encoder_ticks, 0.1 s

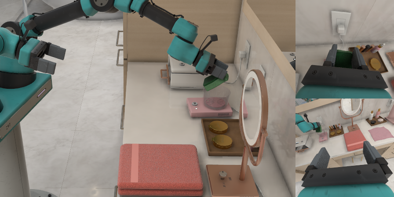R joints 18 -9 137 134 26 17, 455 -294 350, 95 13 -27, 14 -99 -1, 94. L joints -8 60 52 90 -16 74, 945 126 187, 92 2 -38, 3 -100 0, 41. Camera 1026 -1407 917, -21 84 -50, 97 25 2
2248,1940,3602,3569,2346,2240,94,1957,2730,2634,3078,1862,2895,41

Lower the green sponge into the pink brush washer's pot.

2248,1940,3602,3568,2346,2241,94,1960,2770,2605,2906,1853,3070,40
